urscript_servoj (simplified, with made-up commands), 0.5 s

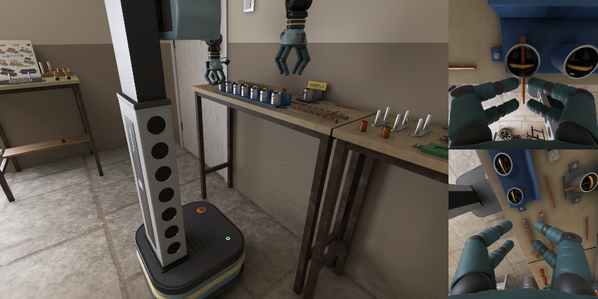R joints 116 49 -125 125 -84 68 -92, 384 -173 961, 0 1 -100, 94 -33 -1, 32, tips 19 -24 131, 19 24 131, -19 24 131, -19 -24 131. L joints 85 73 -115 128 -111 67 -32, 340 269 851, 0 0 -100, -1 -100 0, 10, tips 19 14 109, 19 -13 109, -19 -14 109, -19 13 109. Torso joints 731. Base. Camera -314 -755 1063, 51 74 -43, 82 -57 -1
right: servoj([2.0264, 0.8638, -2.1893, 2.1734, -1.4641, 1.1893, -1.6097])
right: rq_move(182)
right: set_thumb([0.019, -0.024, 0.131])
right: set_index([0.019, 0.024, 0.131])
right: set_middle([-0.019, 0.024, 0.131])
right: set_ring([-0.019, -0.024, 0.131])
left: servoj([1.4816, 1.2814, -2.0150, 2.2287, -1.9391, 1.1752, -0.5517])
left: rq_move(231)
left: set_thumb([0.019, 0.014, 0.109])
left: set_index([0.019, -0.013, 0.109])
left: set_middle([-0.019, -0.014, 0.109])
left: set_ring([-0.019, 0.013, 0.109])
set_torso([0.731])
set_base([0.000, 0.000, 0.0000])

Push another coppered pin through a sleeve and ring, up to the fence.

right: set_index([0.019, 0.023, 0.131])
right: set_middle([-0.019, 0.024, 0.130])
left: servoj([1.4546, 1.3707, -2.0385, 2.3515, -2.0245, 1.1863, -0.5031])
left: rq_move(229)
left: set_thumb([0.019, 0.013, 0.108])
left: set_index([0.019, -0.013, 0.108])
left: set_ring([-0.019, 0.014, 0.109])
set_base([0.000, 0.000, -0.0002])
